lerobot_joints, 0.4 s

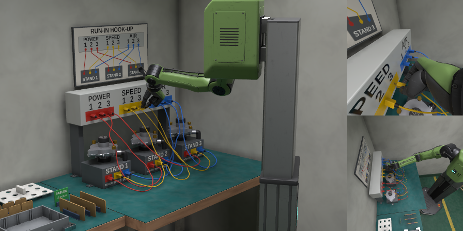R joints 10 42 86 -82 129, 507 -563 266, 59 -17 -79, -43 -89 -14, 1, tips 16 35 124, 16 57 125, 7 45 63, -11 43 55. Torso joints 867. Base. Camera -196 1707 733, 24 -95 -21, -97 -24 -1
{"j1.pos": 10.4, "j2.pos": 42.3, "j3.pos": 86.2, "j4.pos": -81.5, "j5.pos": 128.9, "grip.pos": 1, "thumb_x.pos": 16.0, "thumb_y.pos": 34.7, "thumb_z.pos": 123.8, "index_x.pos": 15.9, "index_y.pos": 57.1, "index_z.pos": 125.3, "middle_x.pos": 6.8, "middle_y.pos": 45.1, "middle_z.pos": 62.7, "ring_x.pos": -10.7, "ring_y.pos": 42.9, "ring_z.pos": 55.5, "t1.pos": 867.3, "forward.pos": 0.0, "left.pos": 0.0, "turn_left.pos": 0.0}

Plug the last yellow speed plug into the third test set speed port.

{"j1.pos": 14.0, "j2.pos": 41.1, "j3.pos": 82.1, "j4.pos": -79.9, "j5.pos": 126.9, "grip.pos": 0, "thumb_x.pos": 21.0, "thumb_y.pos": 71.7, "thumb_z.pos": 104.4, "index_x.pos": 23.9, "index_y.pos": 20.1, "index_z.pos": 103.3, "middle_x.pos": 6.8, "middle_y.pos": 45.1, "middle_z.pos": 63.0, "ring_x.pos": -10.7, "ring_y.pos": 42.5, "ring_z.pos": 55.7, "t1.pos": 867.3, "forward.pos": -0.1, "left.pos": 0.0, "turn_left.pos": 0.0}
